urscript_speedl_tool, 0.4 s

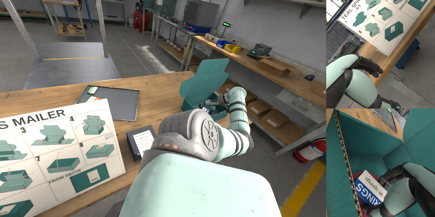R 349 501 532, 0 100 0, -89 0 46, 41, tips 13 11 104, 18 64 105, 3 64 105. L -391 449 -247, -6 98 20, 27 21 -94, 62, tips 12 -2 104, 17 -76 105, 4 -77 106. Base. Head -76 42. Camera 1334, 11 69 71, 99 -16 0

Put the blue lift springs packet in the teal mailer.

speedl(in_tool([0.000, 0.000, 0.000, 0.00, 0.00, 0.00]), a=5) # right
rq_move(110) # right
set_thumb([-0.002, -0.025, 0.002]) # right
set_index([0.002, 0.018, 0.002]) # right
set_middle([-0.002, 0.016, 0.003]) # right
speedl(in_tool([0.000, 0.000, 0.000, 0.00, 0.00, 0.00]), a=5) # left
rq_move(62) # left
set_thumb([0.000, 0.000, 0.000]) # left
set_index([0.000, 0.000, 0.000]) # left
set_middle([0.000, 0.000, 0.000]) # left
set_base([0.000, 0.000, 0.000])
set_head([0.00, 0.00])
